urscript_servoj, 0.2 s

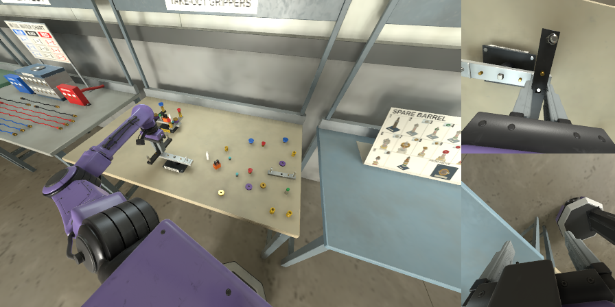R joints 145 106 52 126 32 143 -108, 351 -430 222, 0 0 -100, -97 25 0, 94. L joints 149 110 38 85 -70 -115 37, 360 650 93, 0 0 -100, -27 96 0, 24. Torso joints 736. Base. Head 34 48. Camera 115 45 669, 55 37 -75, 56 -83 0
servoj([2.5282, 1.8498, 0.9119, 2.1931, 0.5595, 2.4938, -1.8814]) # right
rq_move(0) # right
servoj([2.6079, 1.9156, 0.6550, 1.4792, -1.2139, -2.0036, 0.6453]) # left
rq_move(190) # left
set_torso([0.736])
set_base([0.000, 0.000, 0.0000])
set_head([0.5972, 0.8441])

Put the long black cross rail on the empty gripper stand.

servoj([2.5269, 1.8499, 0.9156, 2.1925, 0.5587, 2.4969, -1.8847]) # right
servoj([2.6155, 1.9290, 0.6199, 1.4724, -1.2473, -1.9562, 0.6172]) # left
rq_move(255) # left
set_torso([0.735])
set_base([0.000, 0.000, -0.0003])
